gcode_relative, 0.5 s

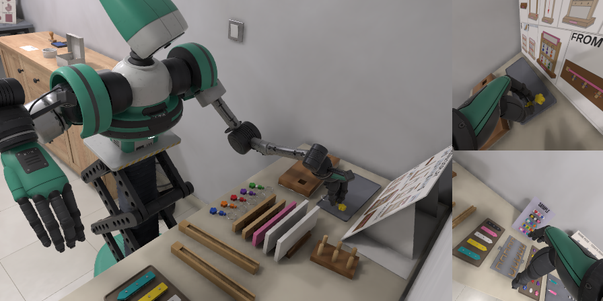R 415 -435 316, 0 0 -100, 100 0 0, 96, tips 15 -12 123, 21 106 124, 4 106 125, -13 107 122, -28 104 102. L 612 323 43, 14 3 -99, -13 -99 -5, 7, tips 14 -36 124, 24 -57 125, 6 -57 125, -10 -42 57, -22 -41 51. Base. Camera 902 -585 738, -55 65 -52, 74 67 6

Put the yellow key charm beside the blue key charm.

T2 G91 G1 X-36.9 Y-52.7 Z56.2 A0.9 B0.6 C-28.9 S0.0
T2 M100 (ring) 0.1 -1.0 -0.7
